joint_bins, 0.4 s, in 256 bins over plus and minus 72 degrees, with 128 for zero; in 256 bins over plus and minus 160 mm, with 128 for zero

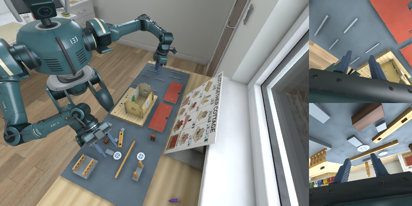R joints 45 19 -53 105 16 -86 50, 550 -52 62, 67 10 -73, -13 99 1, 51. L joints 85 97 -80 114 103 -96 -100, 308 435 136, -8 -16 -98, 88 -47 0, 44. Torso joints 296. Base. Camera 844 -77 679, -47 45 -76, 65 76 5

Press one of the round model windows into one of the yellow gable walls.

126 131 127 128 130 138 121 117 128 128 128 128 128 128 128 101 128 128 128 128
